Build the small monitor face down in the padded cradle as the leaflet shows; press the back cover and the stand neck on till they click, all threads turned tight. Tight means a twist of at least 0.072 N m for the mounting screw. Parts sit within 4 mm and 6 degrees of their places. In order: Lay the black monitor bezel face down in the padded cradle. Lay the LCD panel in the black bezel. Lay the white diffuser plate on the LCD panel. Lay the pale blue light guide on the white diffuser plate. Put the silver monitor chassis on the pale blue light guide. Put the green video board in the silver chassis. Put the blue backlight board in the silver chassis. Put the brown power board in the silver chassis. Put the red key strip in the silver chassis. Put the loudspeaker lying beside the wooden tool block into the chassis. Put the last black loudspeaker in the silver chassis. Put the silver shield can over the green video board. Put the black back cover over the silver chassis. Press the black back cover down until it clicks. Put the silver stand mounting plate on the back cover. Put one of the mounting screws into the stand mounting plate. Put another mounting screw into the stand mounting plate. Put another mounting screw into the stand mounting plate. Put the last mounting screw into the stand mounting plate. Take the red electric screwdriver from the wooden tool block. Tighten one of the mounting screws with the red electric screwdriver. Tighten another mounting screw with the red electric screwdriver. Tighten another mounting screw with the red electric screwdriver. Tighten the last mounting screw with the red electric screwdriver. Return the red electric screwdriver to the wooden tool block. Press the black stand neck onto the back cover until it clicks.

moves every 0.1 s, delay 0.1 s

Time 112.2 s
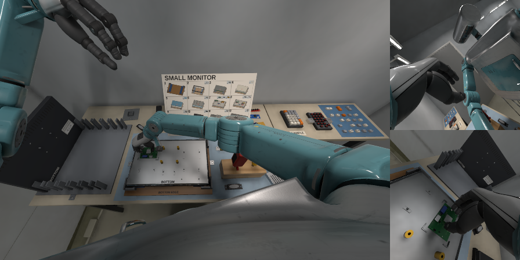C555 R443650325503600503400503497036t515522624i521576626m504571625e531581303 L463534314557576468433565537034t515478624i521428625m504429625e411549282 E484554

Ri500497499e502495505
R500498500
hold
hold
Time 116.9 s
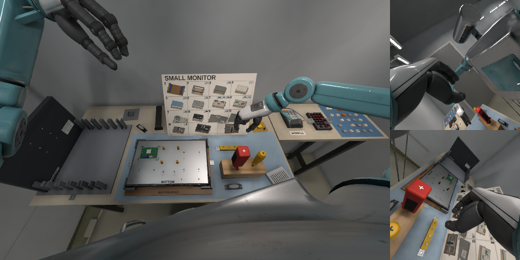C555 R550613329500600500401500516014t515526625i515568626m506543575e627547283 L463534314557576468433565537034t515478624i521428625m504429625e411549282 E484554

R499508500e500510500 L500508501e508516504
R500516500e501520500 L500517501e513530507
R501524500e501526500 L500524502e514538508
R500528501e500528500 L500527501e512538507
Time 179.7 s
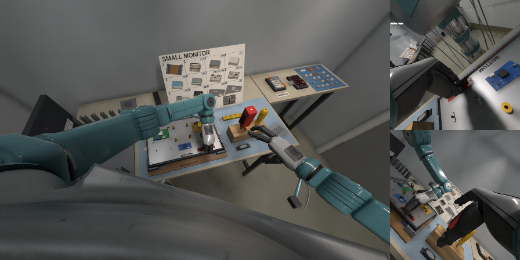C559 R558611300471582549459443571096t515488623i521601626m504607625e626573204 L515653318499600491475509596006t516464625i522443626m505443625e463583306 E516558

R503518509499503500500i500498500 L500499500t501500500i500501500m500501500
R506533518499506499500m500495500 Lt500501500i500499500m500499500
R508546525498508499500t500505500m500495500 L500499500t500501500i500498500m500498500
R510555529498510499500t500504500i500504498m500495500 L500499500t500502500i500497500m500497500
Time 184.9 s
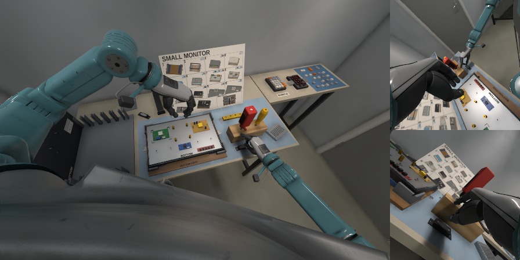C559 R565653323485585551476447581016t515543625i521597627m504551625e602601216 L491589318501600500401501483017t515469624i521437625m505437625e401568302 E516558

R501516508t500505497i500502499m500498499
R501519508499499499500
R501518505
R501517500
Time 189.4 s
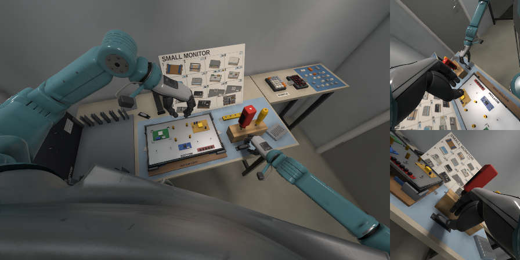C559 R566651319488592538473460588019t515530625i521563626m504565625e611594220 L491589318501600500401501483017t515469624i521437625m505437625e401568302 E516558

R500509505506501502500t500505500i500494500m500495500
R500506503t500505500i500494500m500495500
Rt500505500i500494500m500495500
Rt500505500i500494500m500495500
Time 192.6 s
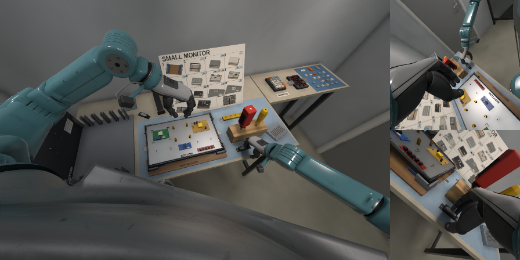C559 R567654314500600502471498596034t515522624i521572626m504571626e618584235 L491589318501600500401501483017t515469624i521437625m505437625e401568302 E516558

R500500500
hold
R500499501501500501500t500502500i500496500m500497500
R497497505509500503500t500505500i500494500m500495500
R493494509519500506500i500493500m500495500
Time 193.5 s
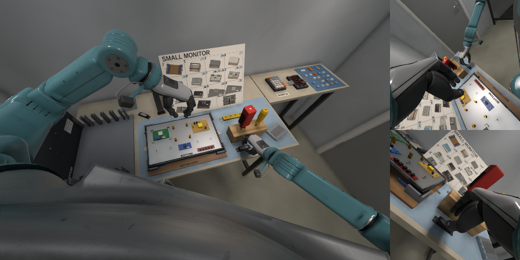C559 R563651320490594533473465590020t515527624i521562626m504564626e613591225 L491589318501600500401501483017t515469624i521437625m505437625e401568302 E516558

R502507504t500504500i500494500m500495500
Rt500504500m500496500
R500500500t500504500i500495500m500496500
Rt500504500i500495500m500495500
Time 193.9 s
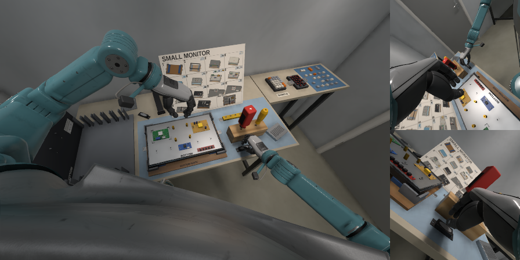C559 R563653322488591540473458587009t515532624i521555626m504557625e609595222 L490589318501600500401501483017t515469624i521437625m505437625e401568302 E516558

Rt500505500
R500501501t500505500m500495500
R501504502t500505500
R503508505t499505500
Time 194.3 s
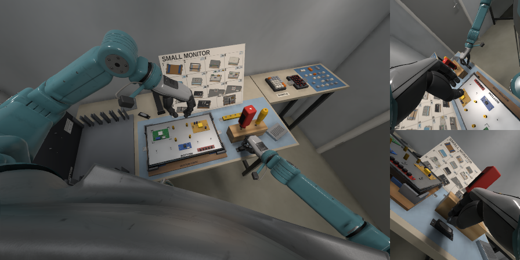C559 R563653322488591541474458587000t516537624i521551626m504552625e609595222 L491589318501600500401501483017t515469624i521437625m505437625e401568302 E516558

R505512507m499500500
R504514507t500507498i500495498m500498499
R502512504t501507497
R501508501t501503499i500497499m500499500
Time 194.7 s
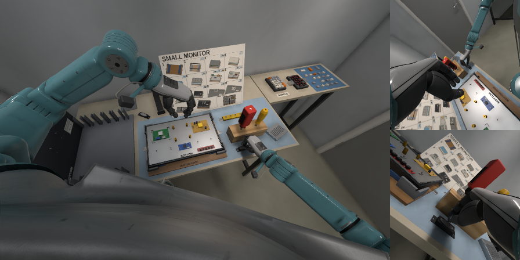C559 R565658324488591540474458587000t515541625i521551626m504550625e607597224 L491589318501600500401501483017t515469624i521437625m505437625e401568302 E516558

R501504497500500501500t501503499
R502503494
R503502491t501510496i499490496m500496498
R503502489t502519492i498484493m501493496
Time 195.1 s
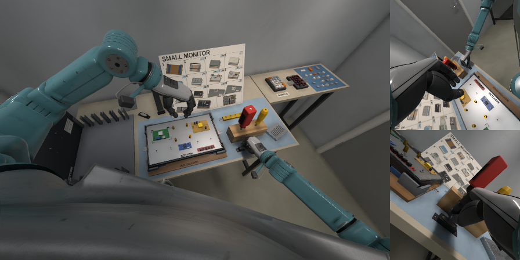C559 R565659324487590541474457587000t515543624i522552626m504550625e606597223 L491589318501600500401501483017t515469624i521437625m505437625e401568302 E516558

R503502490t503520491i498483492m501493496
R502500492t502514493i498488494m501496497
R501496496498500499500t502505496i499496497m500502499
R500492498496500498500t501488500i501511501m499510500
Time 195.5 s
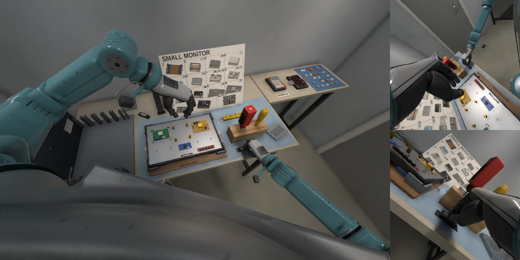C559 R566660320487591541474458587000t514545623i521551625m504549624e607597220 L491589318501600500401501483017t515469624i521437625m505437625e401568302 E516558

R500489498489500497500t500477501i501521501m499521501
R500491494481500495500t499477502m499519502
R502492492477500493500t499485501i500514500m500514501
R501493492478500493500t500494501i499505500
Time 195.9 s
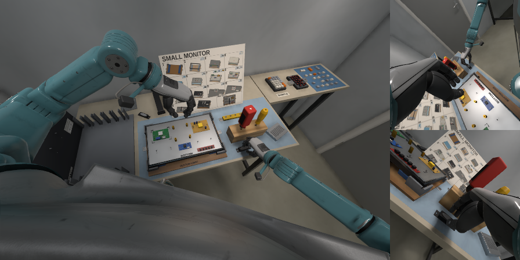C559 R566656318492596527472472592025t514527623i523567626m504566625e615589227 L491589318501600500401501483017t515469624i521437625m505437625e401568302 E516558

R501495493483500495500
R500496495488499497500t501500501
Rt501501500
R499499500498500499500i499499499
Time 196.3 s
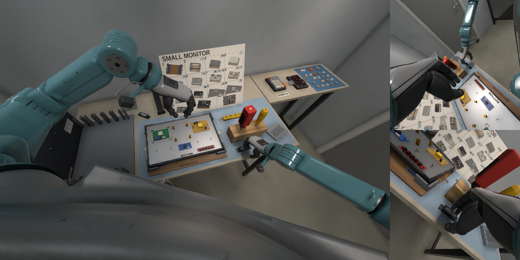C559 R567654314500600502471498596036t514521624i522572626m504572625e619581237 L491589318501600500401501483017t515469624i521437625m505437625e401568302 E516558

hold
R499500501500500500500
R500499501t500502500i500497500m500497500
R500496501t500504500i500496500m500495500
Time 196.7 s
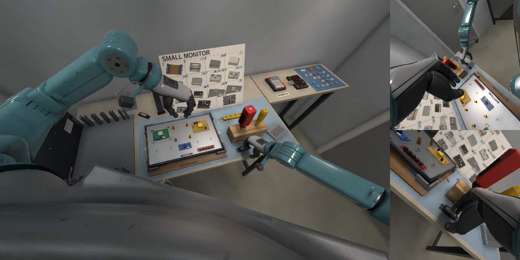C559 R567654314500600500471500596034t515522624i521571625m504572625e618581238 L491589318501600500401501483017t515469624i521437625m505437625e401568302 E516558

R499494501t500504500i500496500m500495500
R498497503t500504500i500495500m500495500
R499503505t500504500i500496500m500495500
Rt500504500i500495500m500495500
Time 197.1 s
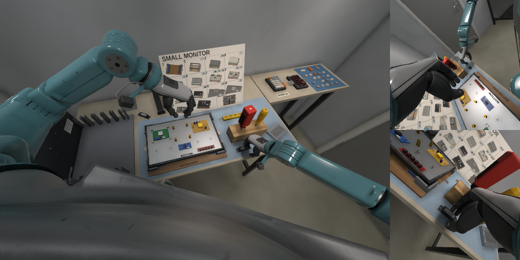C559 R567653315500600500471500596026t515526624i521567625m504566625e618581239 L491589318501600500401501483017t515469624i521437625m505437625e401568302 E516558

Rt500504500i500495500m500495500
R500500500t500504500i500495500m500495500
Rt500504500i500495500m500495500
Rt500504500i500495500m500495500
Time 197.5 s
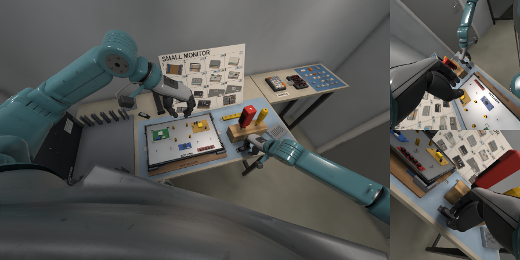C559 R567653315500600500471500596015t515530624i521561625m504560625e618581239 L491589318501600500401501483017t515469624i521437625m505437625e401568302 E516558

Rt500504500i500495500m500494500
Rt500504500i500495500m500494500
Rt500504500i500495500m500495500
Rt500504500i500495500
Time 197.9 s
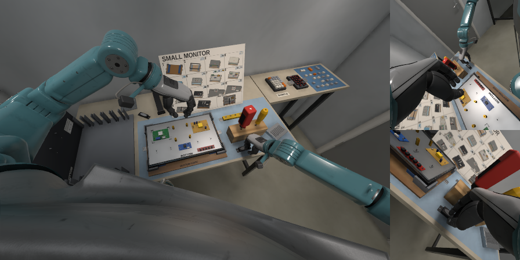C559 R567654315500600500471500596004t515535624i521555626m504554626e618581239 L491589318501600500401501483017t515469624i521437625m505437625e401568302 E516558

R499502502t500504500
R499504505t500504500
R498506510t500505500
R497509514t500503499i500497499m500498499
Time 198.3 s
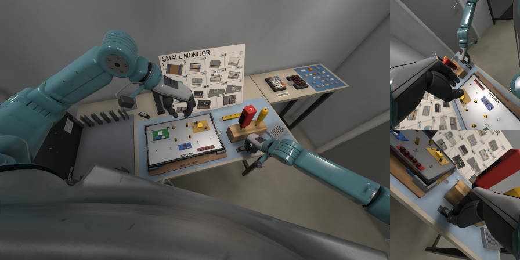C559 R566654316500600500471500596000t515539624i521551626m504551626e617582240 L491589318501600500401501483017t515469624i521437625m505437625e401568302 E516558

R497511514500499500500t501509497i500493497m501496498
R498512511t500503499i500497499m500499500
R499509507t500503499i500497499m500499500
R500507502t500503499m500501500
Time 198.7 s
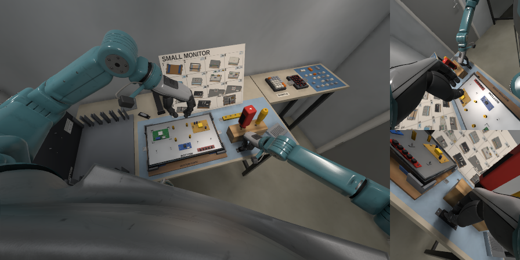C559 R565659322500600500470500595000t515541624i521550626m504549625e613584244 L491589318501600500401501483017t515469624i521437625m505437625e401568302 E516558

R500504499
R501503497t501509497i499493497m500498499
R502503494t502518492i498487494m500494497
R503503491t503525489i498483492m501492496
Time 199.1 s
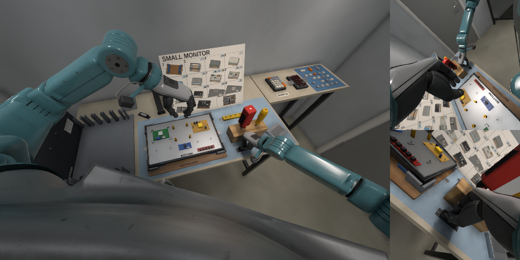C559 R565660322500600500470500595000t515541624i521550626m504550625e613584245 L491589318501600500401501483017t515469624i521437625m505437625e401568302 E516558

R503503491t504523489i498483492
R502503492
R502500494t503516493i499488494m500498498
R501497496t501499499i500503499m499510501
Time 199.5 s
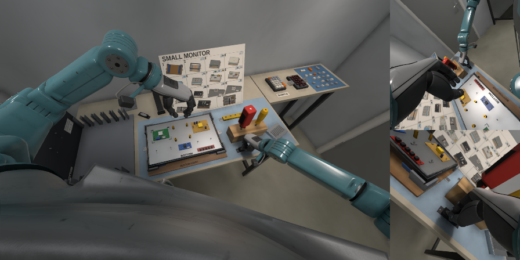C559 R566660320500600500470500595000t515544623i521550625m505548624e614584243 L491589318501600500401501483017t515469624i521437625m505437625e401568302 E516558

R501493494t501482501i500516501m499519501
R502490489t501478502i501518501m499516501
R503490485i500517500m499515500
R503491485m500508500
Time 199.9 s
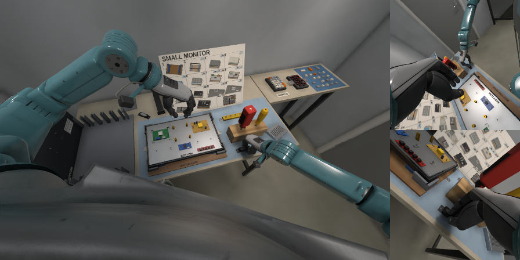C559 R567657316500600500470500595016t515532624i521562626m504563625e616583240 L491589318501600500401501483017t515469624i521437625m505437625e401568302 E516558

R503494488500501500500t500497500
R502496491
R500497495
hold
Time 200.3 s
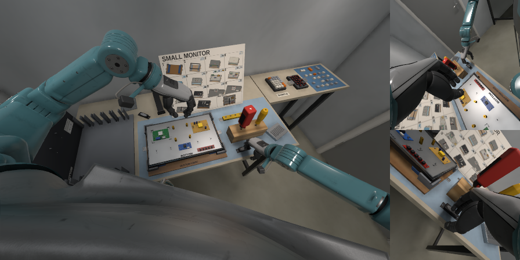C559 R568655311500600500471500596033t515523625i521571625m504571625e619582236 L491589318501600500401501483017t515469624i521437625m505437625e401568302 E516558

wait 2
Lt500502501i500497501m500501499
Lt500513503i499485503m500511490
Lt500528502i497470502m501520472
Lt500536499i495464498m501516460
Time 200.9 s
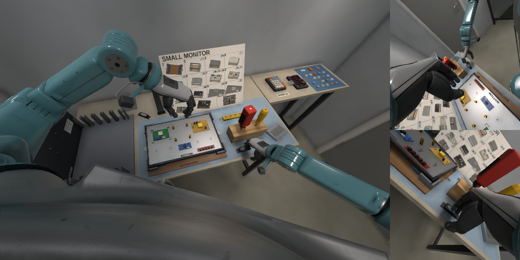C559 R568654311500600500471500596033t515523625i521572625m504571625e619581235 L491589318501600500401501483021t515472625i521432627m505440623e401568302 E516558

Lt500531496i495472495m501507462
hold
Li499495498m501500490
Lm501501496
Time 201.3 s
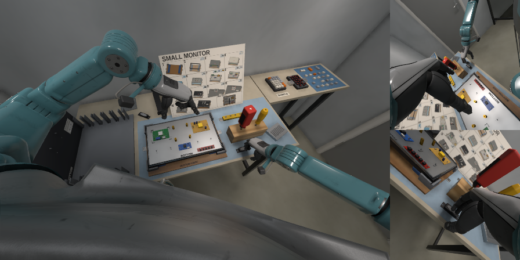C559 R568654311500600500471500596033t515523625i521572625m504571625e619581235 L491589318501600500401501483067t515509624i515397625m506456578e401568302 E516558

hold
Lm500500499
hold
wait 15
R504495500e505493500
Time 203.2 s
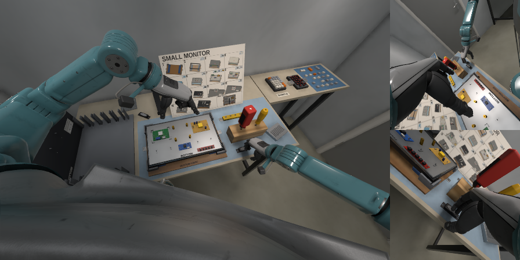C559 R568654311500600500471500596033t515523625i521572625m504571625e619581235 L491589318501600500401501483070t515512623i515398625m506456574e401568302 E516558

R509488500501501501500
R518477501503502501500
R526467501504503501500
R534457502505504501500
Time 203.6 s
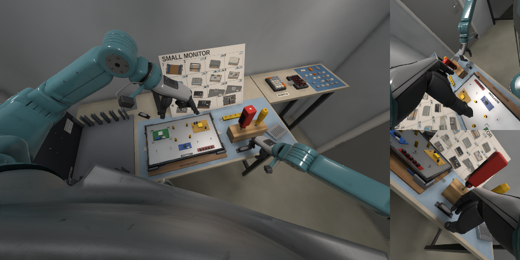C559 R573647311500600503473497596033t515523625i521572625m504571625e623577234 L491589318501600500401501483070t515512623i515398625m506456574e401568302 E516558

R538452502505504501500
R539450502505504501500
R538450502506504502500
R535454502505504501500
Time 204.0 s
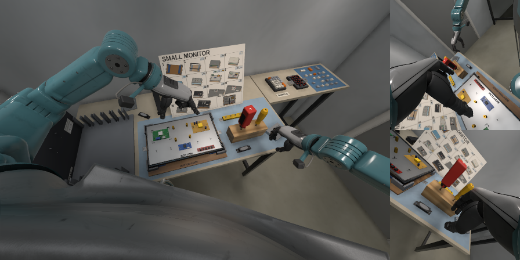C559 R589627312498599511479489597033t515523625i521572625m504571625e631564225 L491589318501600500401501483070t515512623i515398625m506456574e401568302 E516558

R530461501504503501500
R522472501503502501500
R514483501502502501500
R506492501
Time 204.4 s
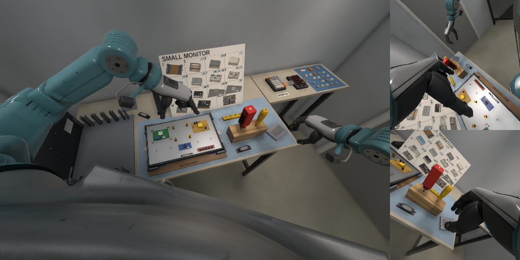C559 R600612313497599517483483597033t515523625i521572625m504571625e635553218 L491589318501600500401501483070t515512623i515397625m506456574e401568302 E516558

hold
hold
hold
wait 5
R501502500 L500502500
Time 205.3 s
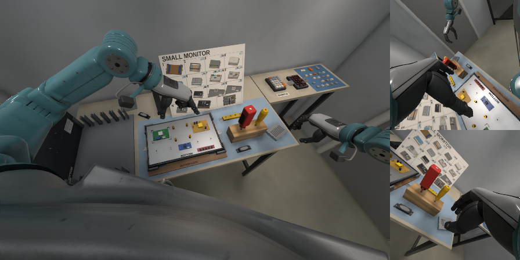C559 R601611313497599517484483597033t515523625i521572625m504571625e635552217 L491589318501600500401501483070t515512623i515397625m506456574e401568302 E516558

R501509500e500510500 L500508500500500501500e500507502
R500517500e500521499 L500517500e500516503
R500524501e500528499 L500524500e500523502
R500526501e499529500 L500527501e499524500
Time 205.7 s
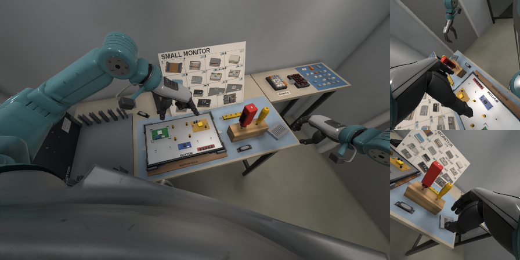C559 R601612312497599517484483597033t515523625i521572625m504571625e635552216 L490590317500600500401500483070t515512623i515397625m506456574e401567302 E516558

R500524500e500526500 L500524500e499522501
R500521500e501523500 L500521500e499521502
R500520500e501522500 L500520500e500521503
R500520500e501523500 L500520500e500522503
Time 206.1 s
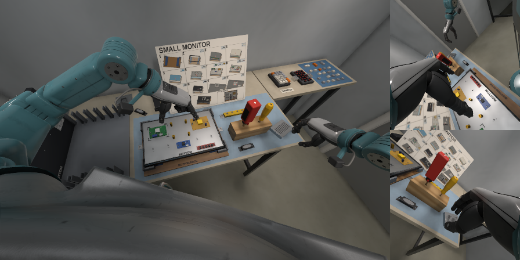C559 R600613310497599517484483597033t515523625i521572625m504571625e634554214 L490591315500600500401500483070t515512623i515397625m506456574e400568300 E516558

R500520500e501523499 L500519500e500521504
R500516500e501521499 L500515500e500519505
R500508499e501515498 L500508500e500513505
hold
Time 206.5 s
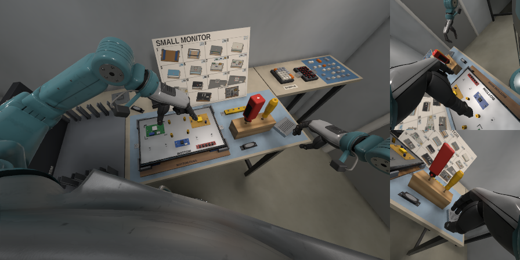C559 R599612308497599517484483597033t515523625i521572625m504571625e634555211 L489589312500600500401500483070t515512623i515397624m506456574e399568299 E516558

hold
R500500500
hold
L500501500
hold
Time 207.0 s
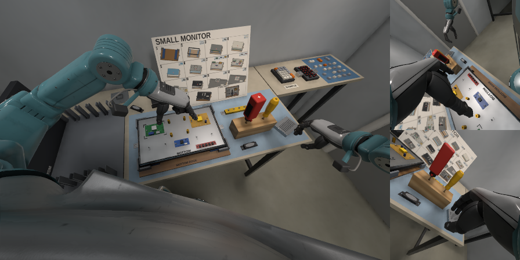C559 R599611307497599517484483597033t515523625i521572625m504571625e634556210 L489589312500600500401500483070t515512623i515396624m506456574e400568299 E516558

hold
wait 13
L509504499502504499500t500493502i500503501
L519510497505510499500t500487502i500509501
L535519495509518498500t500484501i500513501
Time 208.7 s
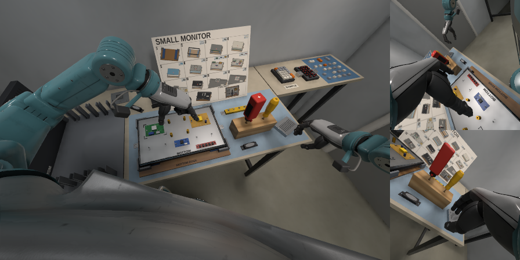C559 R599611307497599517484483597033t515523625i521572625m504571625e634556210 L491590312501600502401501488067t515509624i515398625m506456574e401569300 E516558

L549526493512526497500t500488500
L557530492514530496500t500491499
L559531492515532494500t500489500i500505499
L559532492514532493500t500486500i500510499
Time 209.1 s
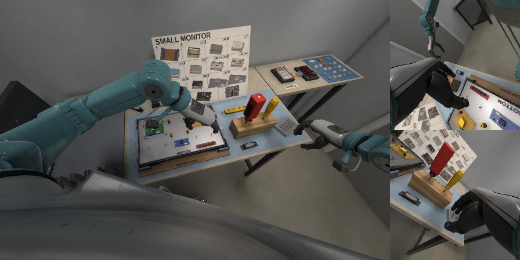C559 R599611307497599517484483597033t515523625i521572625m504571625e634556210 L512601310508598518403504525045t515493624i515410626m506456574e416577304 E516558

L559533492514532492500t500487500i500511500
L559533492513533491500t500491500i500511500
L559533493513533490500t500502500i500502500
L559533494512532489500t500498499i500505499m500500498
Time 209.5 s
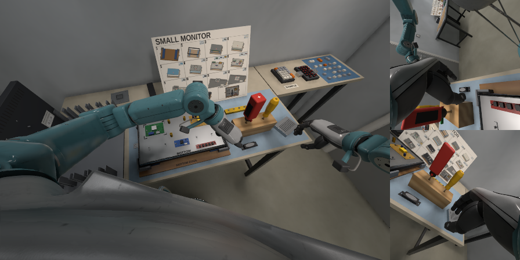C559 R599611307497599517484483597033t515523625i521572625m504571625e634556210 L537614307530592527426505567025t515479624i515423626m506456574e435584306 E516558

L558532495511532488500t501499500i500504500m499500500
L552531498509529488500t500497500m500500501
L542528501507523490500t500501500i500499500m500500501
L523521505504513494500t500496500i500504500m500500499
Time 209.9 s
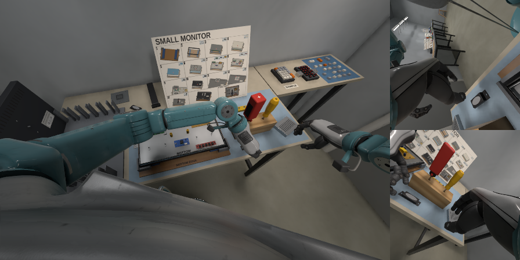C559 R599611307497599517484483597033t515523625i521572625m504571625e634556210 L561627305554581521462502593022t515479624i515426625m506457574e457586303 E516558

L507513507502505497500t500499500i500502500m500500499
L500506506t500498500i500503500
Lm500500501
L500500500
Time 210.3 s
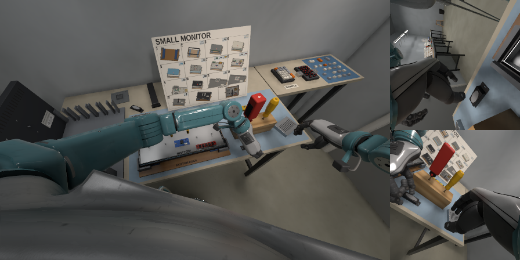C559 R599611307497599517484483597033t515523625i521572625m504571625e634556210 L565632307559578518470501595020t515477624i516428625m506457573e466586301 E516558

hold
L499501501
L499503504t500501500
L499505508500500501500
